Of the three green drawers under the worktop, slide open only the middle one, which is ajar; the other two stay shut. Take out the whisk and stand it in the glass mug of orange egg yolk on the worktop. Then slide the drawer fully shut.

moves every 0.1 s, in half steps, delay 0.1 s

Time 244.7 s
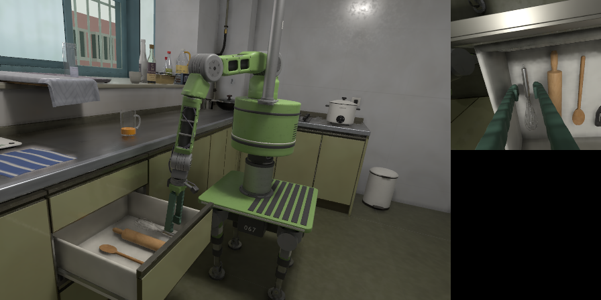C516 R455673507490599512464507407044e480498516

R493548505
R494542503
R494534503
R496524501
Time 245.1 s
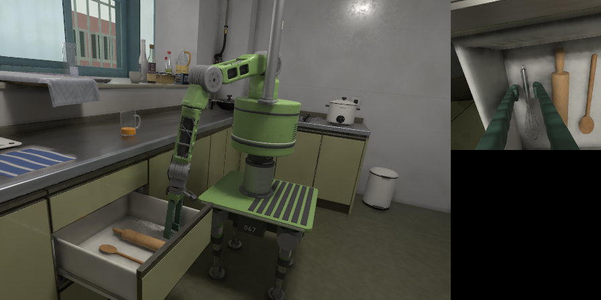C516 R454681508490599512464508407044e481506518

R498516502
hold
hold
hold
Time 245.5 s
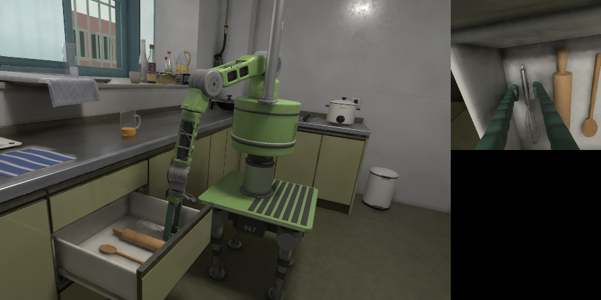C516 R453684508490599512464507407044e481510519

R500500498500500500460
R500500498500500500460
R500500500500500500460
hold
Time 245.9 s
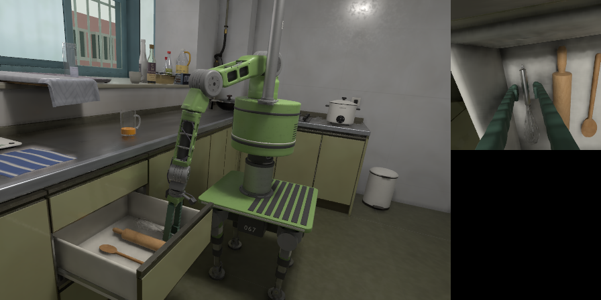C516 R453684508490599512464507407044e481510519

hold
R500500500500500500461
hold
hold
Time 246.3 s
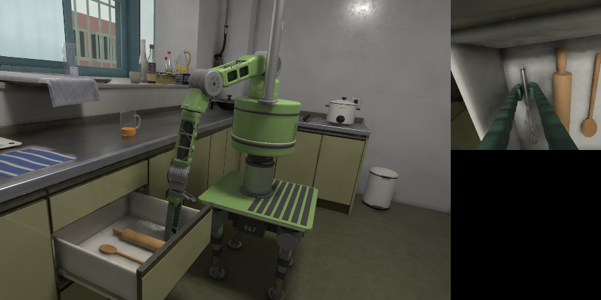C516 R453684508490599512464507407020e481510519

hold
hold
hold
hold
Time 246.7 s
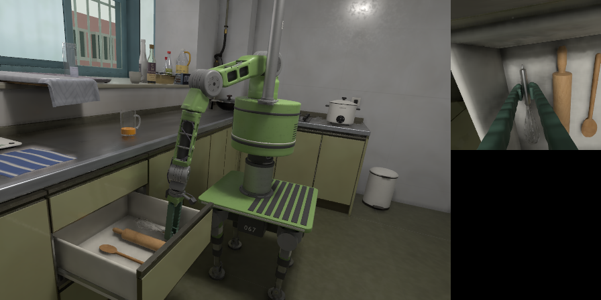C516 R453684508490599512464507407019e481510519

R505472497
R509442493
R509418491504494501500
R511406493508488501500
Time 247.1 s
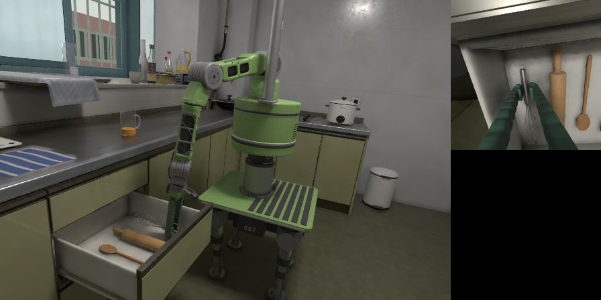C516 R454673507489599511466507406019e481498516

R506400497512480502500
R504402499516474502500
R500404500518470503500
R500404500518468504500
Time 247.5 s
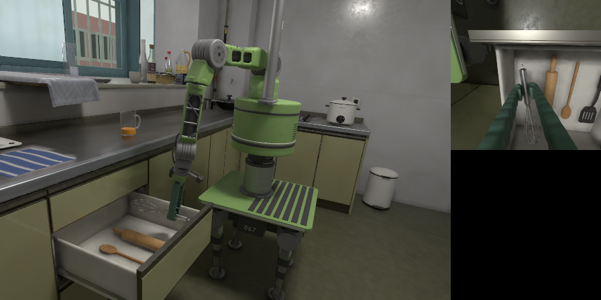C516 R455651506483597518484515402019e485477511

R498404502517468506500
R498406500517468506500
R498408500517470508500
R496408501517470508500
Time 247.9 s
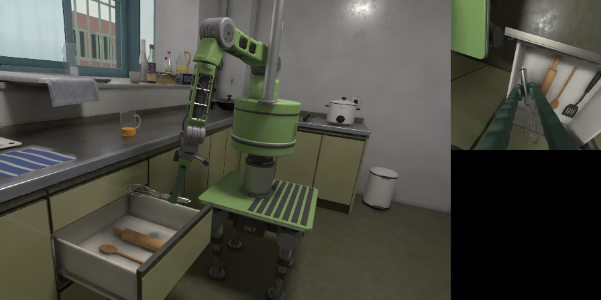C516 R455630506473593523507526404019e492459508

R493410505519468507500
R488412510519468507500
R484416514517468506500
R481418520517468506500
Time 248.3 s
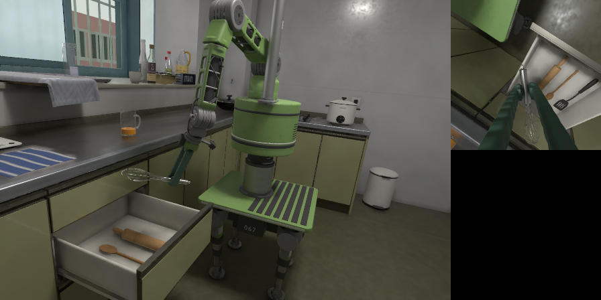C516 R452610508462589526529539412019e499444510

R479420523518468504500
R474422527518470503500
R469424532520470503500
R467426536520470503500
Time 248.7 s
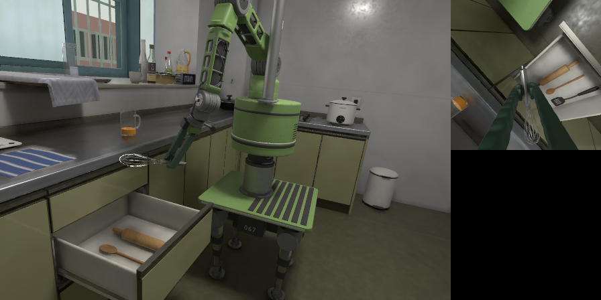C516 R447592514453584527548550428019e501430516

R462428541520470501500
R459430545520470501500
R455434548522472499500
R452436552522472499500
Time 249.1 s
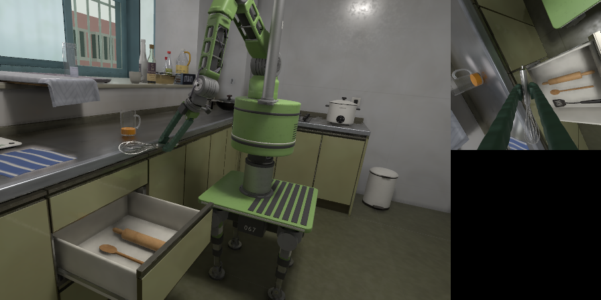C516 R438576523447580527563559450019e500419526

R452436554522472499500
R452436554522472499500
R452436552524474501500
R452436554524474501500
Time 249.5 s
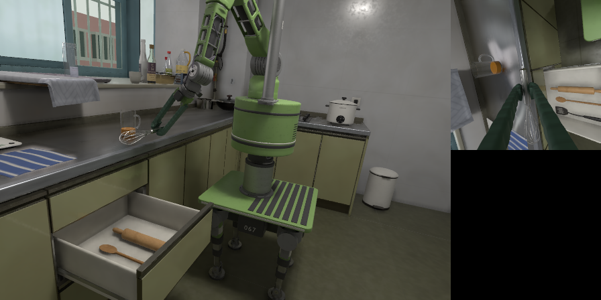C516 R427562535442576528573564475019e499409538

R452436554524474501500
R452436554524476501500
R452436554526476502500
R452434554526476502500
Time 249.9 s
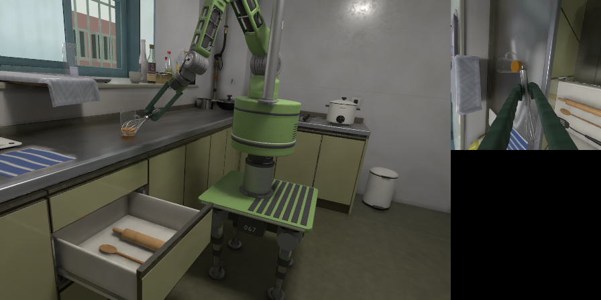C516 R416548547436571529575566502019e500401550

R450434554526478504500
R452436552526478504500
R452436552528478502500
R452434554530480502500
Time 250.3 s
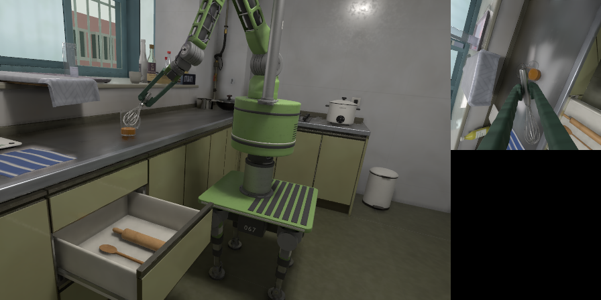C516 R405533559430565531572564529019e502395560

R452434554530480504500
R452436554532480504500
R452436554532482502500
R452436552532482502500
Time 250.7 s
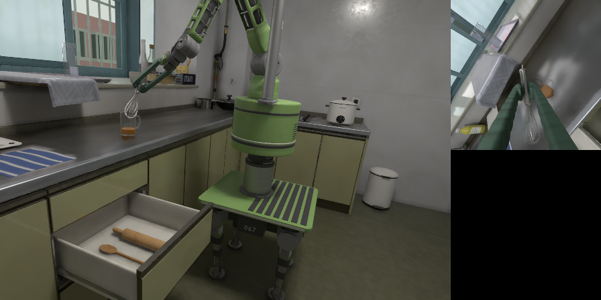C516 R394519571424556533564555553019e504392568

R452436552532484502500
R454436552534484503500
R455440548534484503500
R455446544534486503500
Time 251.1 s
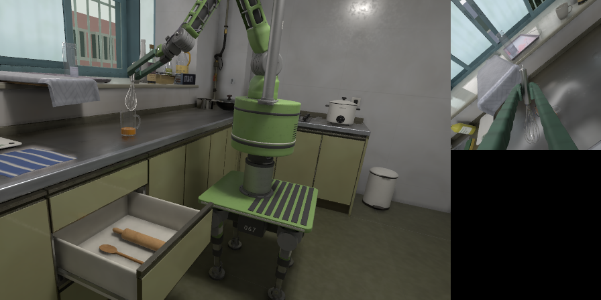C516 R384505583419547536555539574019e505390574

R454458538534486503500
R451470530532484502500
R453482522530482502500
R453492516528480504500
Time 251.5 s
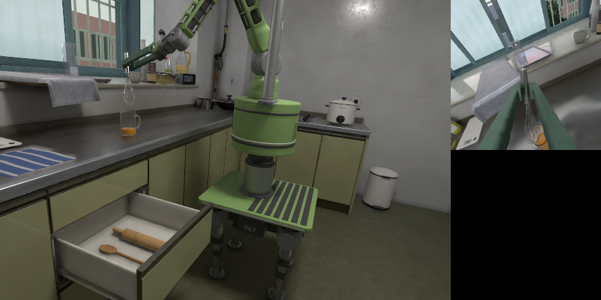C516 R374498589415538537547522586019e502391576

R463500507522484503500
R477502503514488502500
R492500499
R498500500
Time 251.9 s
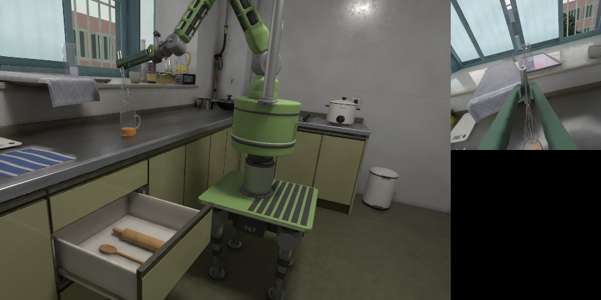C516 R367498590411531532537510593019e496394578

hold
hold
R503506496
R506516489
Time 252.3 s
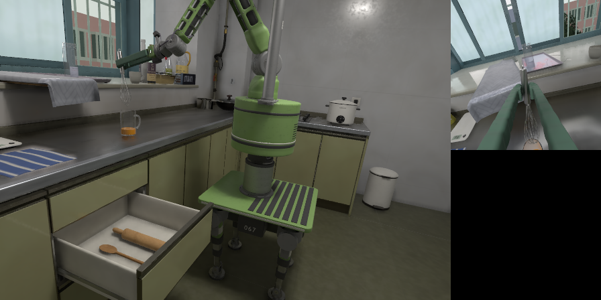C516 R367499590411532532537510593019e496394578

R508528483502500500500
R511536481
R508540485
R508542489
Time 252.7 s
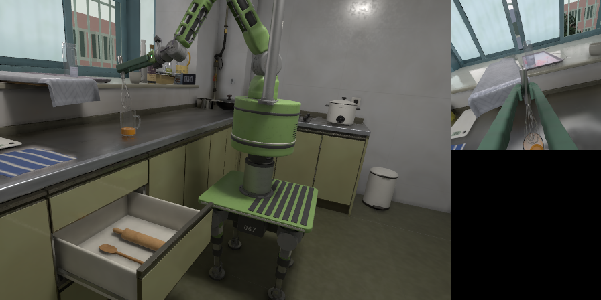C516 R369506587411531532537509593019e491398574

R507544493
R509544493
R507546495
R505546497
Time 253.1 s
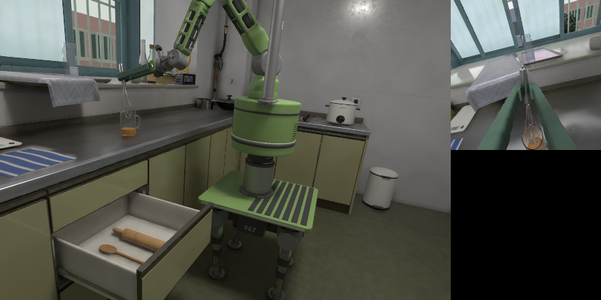C516 R371516585411531532537509593019e485404571

R503546496
R502546498
R502544500
R500542500
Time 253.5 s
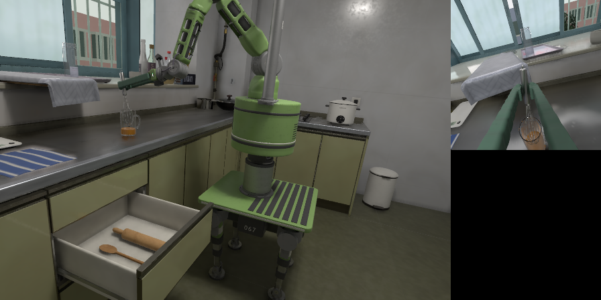C516 R371526585411531532537509593019e478410569

R500534500
R500526500
R500518500
R500512500500500500531
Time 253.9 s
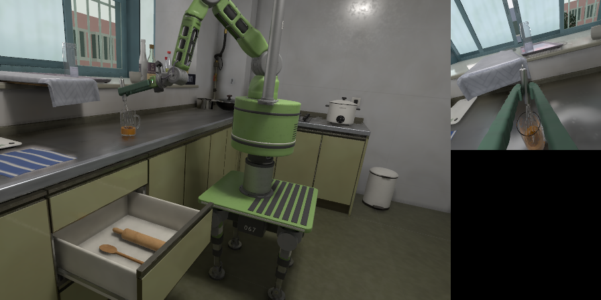C516 R371533585411531532537509593019e474415567

hold
hold
hold
hold
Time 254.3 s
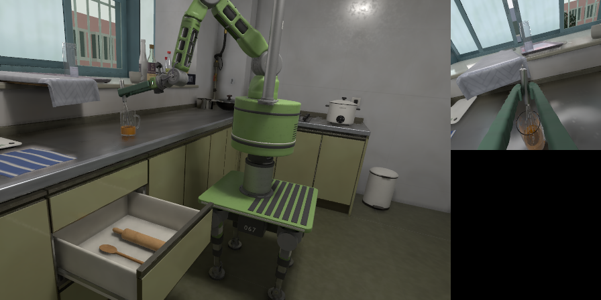C516 R371533585411531532537509593021e474416567

hold
hold
hold
hold
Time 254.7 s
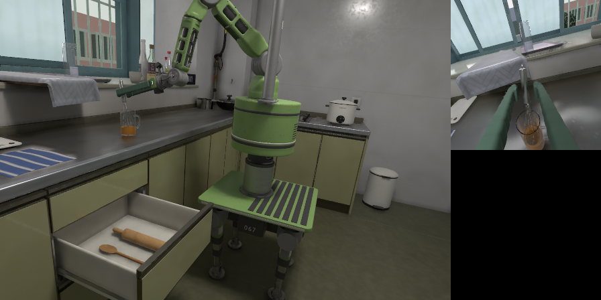C516 R371533585411531532537509593050e474416567

hold
hold
hold
R515496496
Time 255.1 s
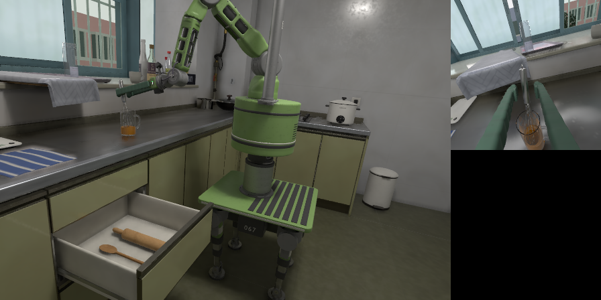C516 R371533585411531532537509593050e474416567

R532490488
R552486477500500498500
R565488467501498494500
R567500453502496486500
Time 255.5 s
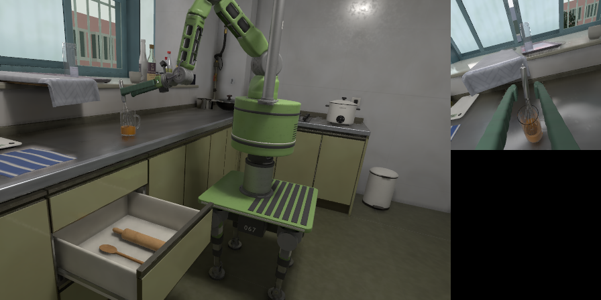C516 R382531580411533531536508593050e480411564

R563518440503494478500
R559534427504490472500
R554544419502488468460
R552550416499488464460
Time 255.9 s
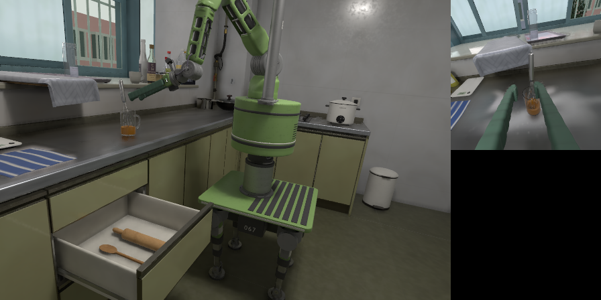C516 R395537565417548527530499595050e489405557

R552552416497486463460
R552550416495484465500
R552548414493482465460
R552548414491480466464
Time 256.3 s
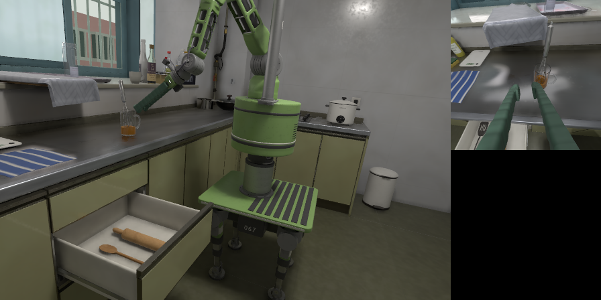C516 R407548546430569517518495598027e496402553

R552548414491480466500
R554550417488482468500
R552550414484482468500
R552550416482480467500
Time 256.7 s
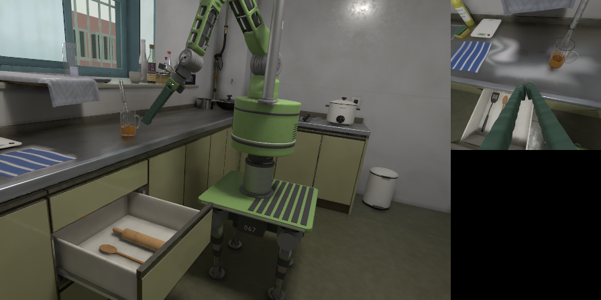C516 R420559527447585502504500600000e497402551

R552550418482480469500
R556552421482480471500
R555552423480480473500
R554554431480484473500
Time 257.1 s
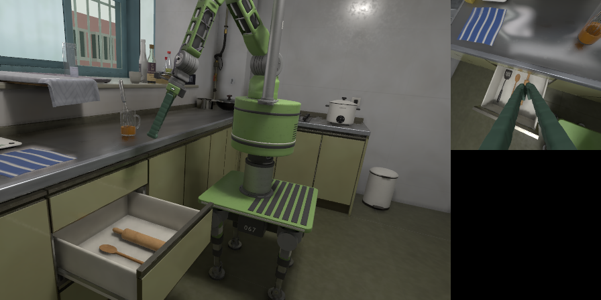C516 R432571509467593484491513599000e493407548

R551554437479484475500
R553556437479484477500
R556560435476484481500
R557564437474486482500
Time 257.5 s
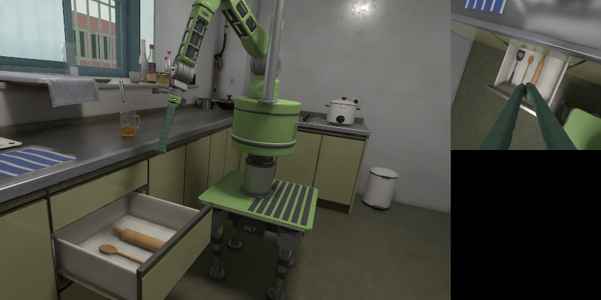C516 R445583494486594468483530594000e485417543

R559568442474488484500
R560570446476488486500
R562572450477490491500
R563574452477490495500
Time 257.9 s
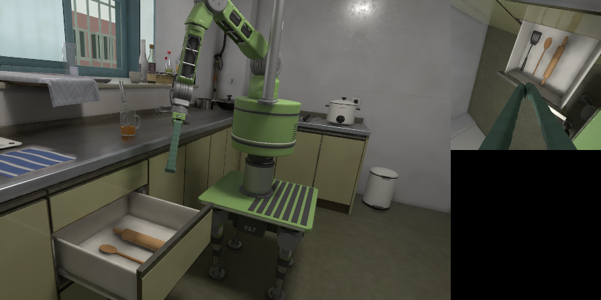C516 R458598481499587451479548585000e478433536

R563576454478490499500
R563578456481490503500
R565578457482490510500
R565578457484488516500
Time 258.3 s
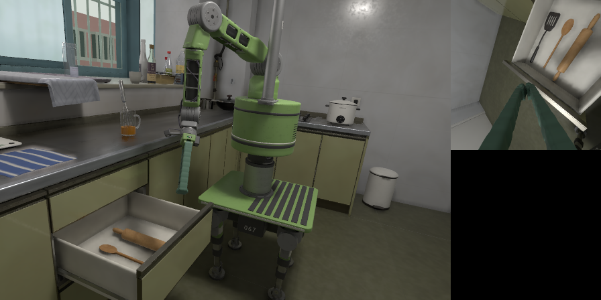C516 R472615470501579439471559575000e476453525

R563578456485488520500
R563576456486486524500
R562574458488484529500
R556574461490486531500
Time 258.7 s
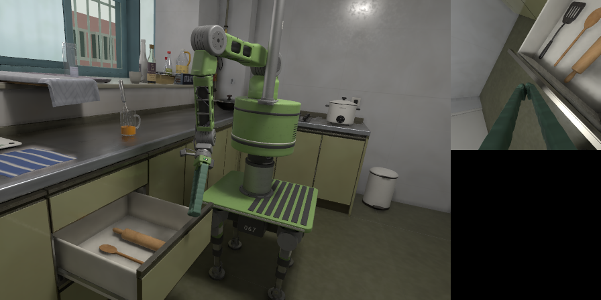C516 R486631460495572431452559565000e485475511

R547576466492486529500
R531578478493490521500
R513578494496494512500
R504554501
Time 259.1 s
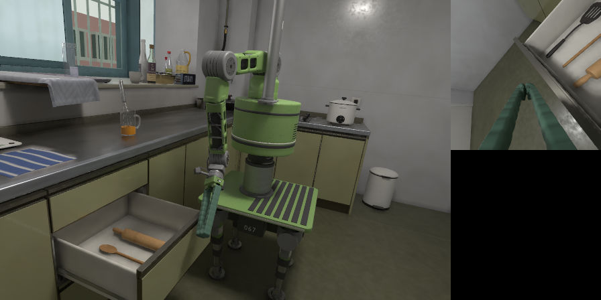C516 R493648455489567427438553558000e495497505

R500520502
hold
hold
hold
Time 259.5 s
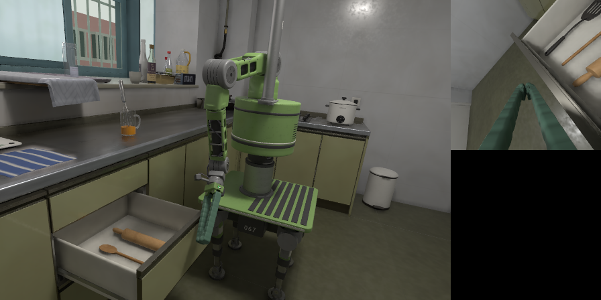C516 R493651455489567427437553558000e495499505

R495500503500502500500
R487500506500504500500
R474500511502508500500
R462500515504512501500
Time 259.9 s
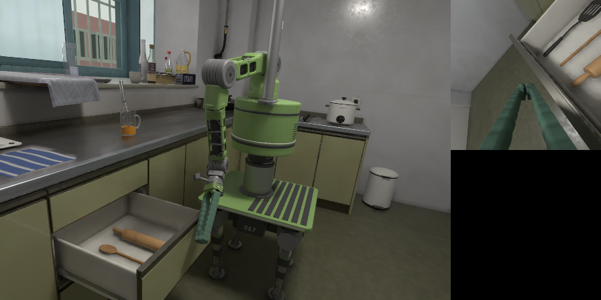C516 R489651456486567427439552560000e494499506

R449500521504518501500
R436500525504522503500
R423500534504524503500
R416500537502526500500
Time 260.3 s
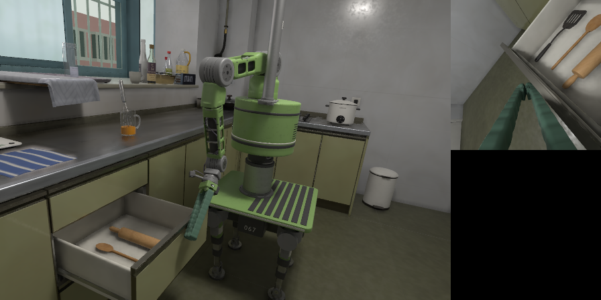C516 R476651461475569433449550570000e490498508

R414500536502526500500
R414500536502528502500
R414500538502528502500
R414500538500528502500
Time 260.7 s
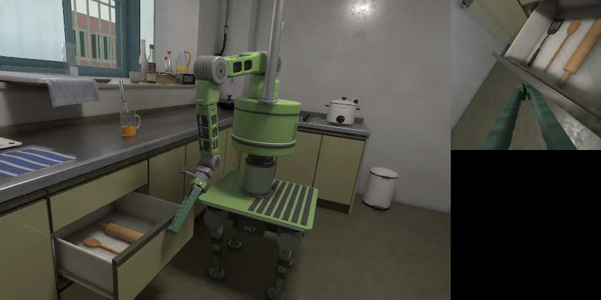C516 R457651469461570440464548580000e485497512

R412500538500528502500
R416500537500526502500
R414500536497528504500
R414500536497528504500
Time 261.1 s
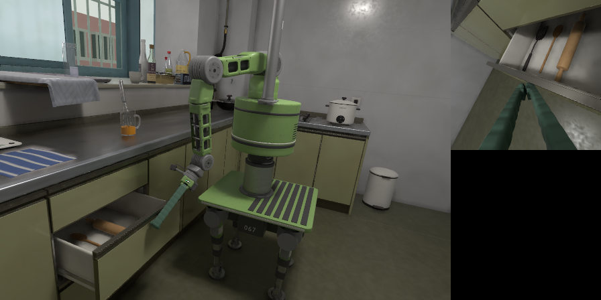C516 R438651477448569449481548585000e479497517

R414500536497528504500
R414498536495526503500
R416498539494526503500
R416498537493526505500
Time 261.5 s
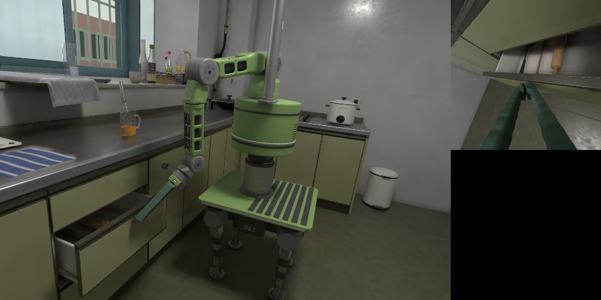C516 R419651485437566459497551586000e475500522

R423498534495524505500
R431500531495520503500
R440500526494516503500
R448498523495512503500
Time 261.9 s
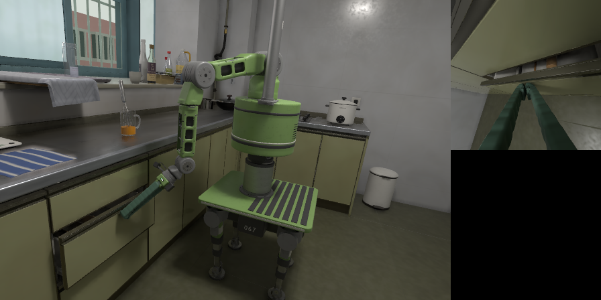C516 R404651491430563467510554583000e472503527

R459498518497508504500
R466500513498504502500
R479500507
R488498502
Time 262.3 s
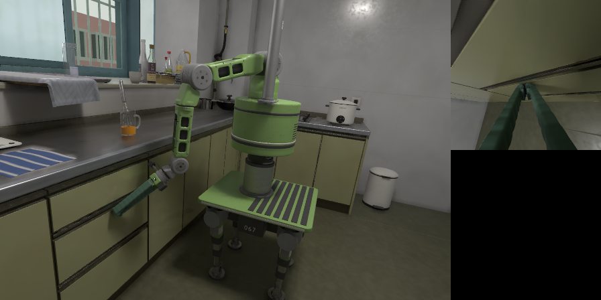C516 R397651494428562469512556582000e469504530

R490498503
R490498503500502502500
hold
hold
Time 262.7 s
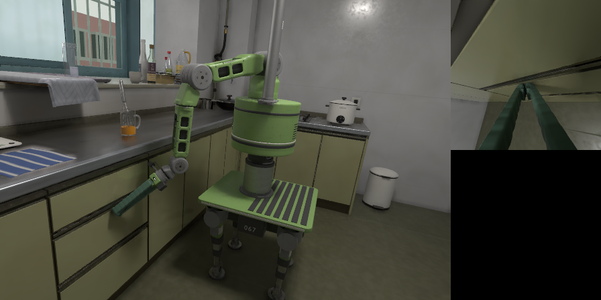C516 R397651494428562469512555582000e470505530

hold
R502492502500500500540
R518482501500502500540
R547468495500502500540
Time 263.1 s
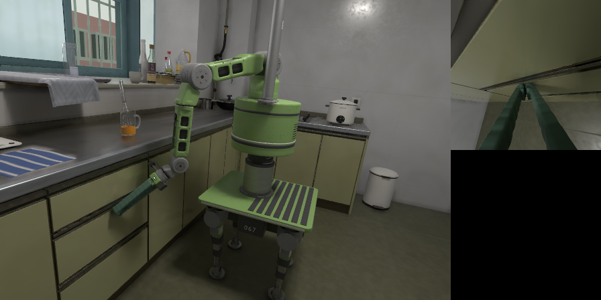C516 R398649495428562469513556582000e470502529

R574458490500500500540
R584452490500500500540
R582452489500500502540
R566462491500500502540
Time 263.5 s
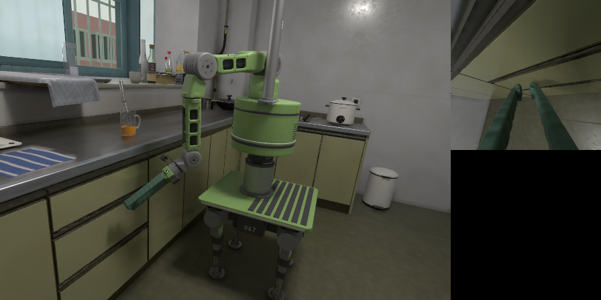C516 R415639493428562469513556582032e476491519

R543476494500500502540
R523490497500498500540
R506496497500498500540
R500498500500500500540
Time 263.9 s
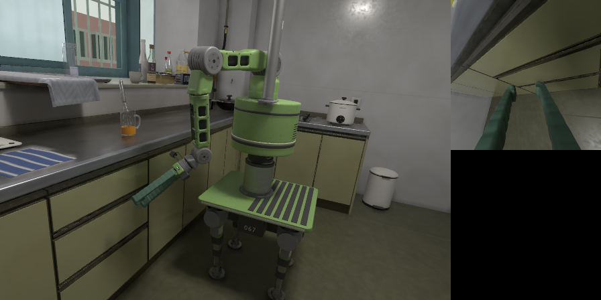C516 R421636492428562469512556582068e479488516

hold
hold
hold
hold
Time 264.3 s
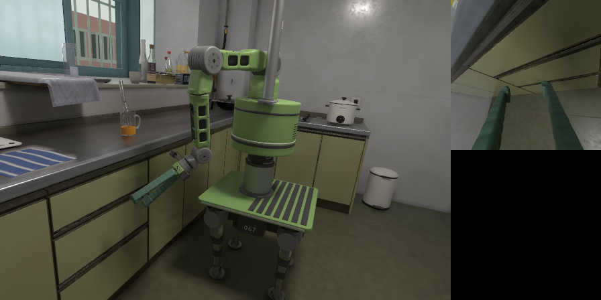C516 R421636492428562469512556582099e479488516

hold
hold
hold
hold
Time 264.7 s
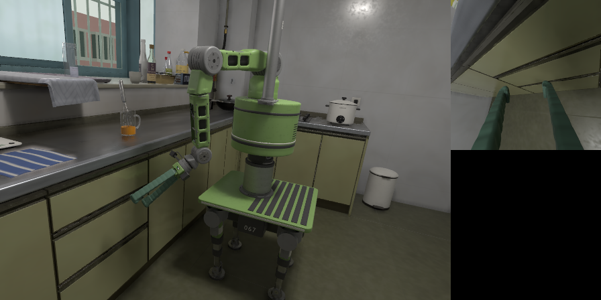C516 R421636492428562469512556582099e479488516

hold
hold
hold
hold
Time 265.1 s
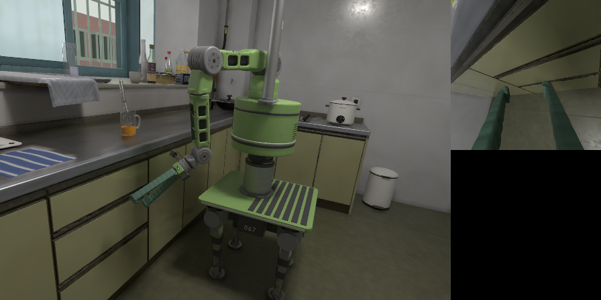C516 R421636492428562469512556582099e479488516

hold
hold
hold
hold
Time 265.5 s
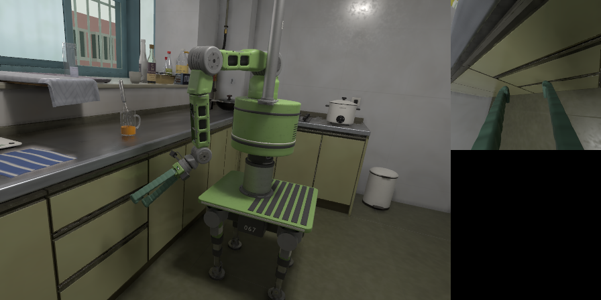C516 R421636492428562469512556582099e479488516

hold
hold
hold
hold
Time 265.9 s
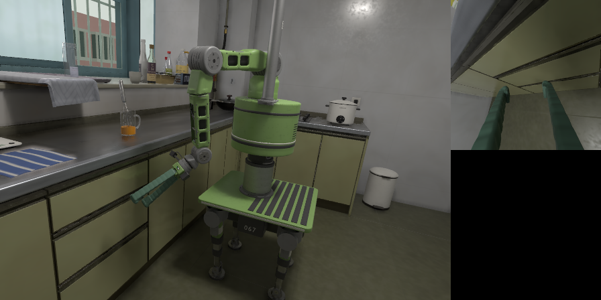C516 R421636492428562469512556582099e479488516

done
